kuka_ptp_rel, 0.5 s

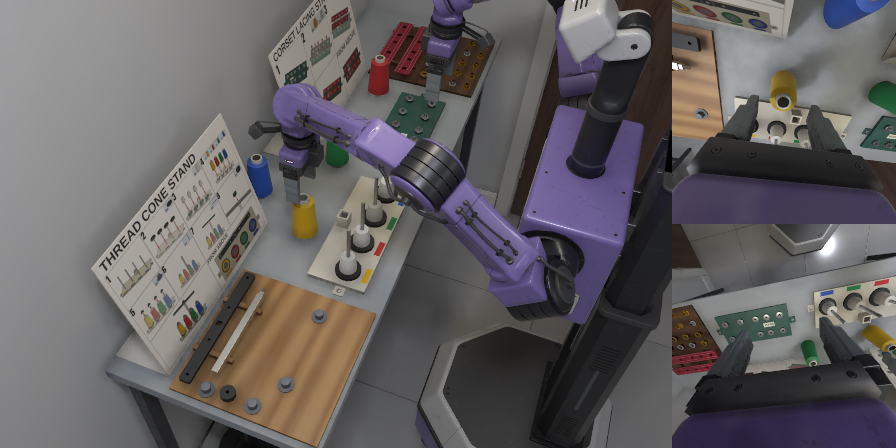R joints 152 50 63 112 -5 -122 98, 379 -191 259, 0 0 -100, 0 100 0, 94. L joints 139 6 33 73 128 88 5, 575 108 148, 1 0 -100, 1 -100 0, 68. Torso joints 584. Base. Camera 124 988 1131, 26 -61 -75, -92 -39 0

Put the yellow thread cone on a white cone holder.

L: PTP_REL {A1 -0.08, A2 0.14, A3 0.10, A4 0.15, A5 0.01, A6 -0.20, A7 0.18}
L: GRIP(71.1)
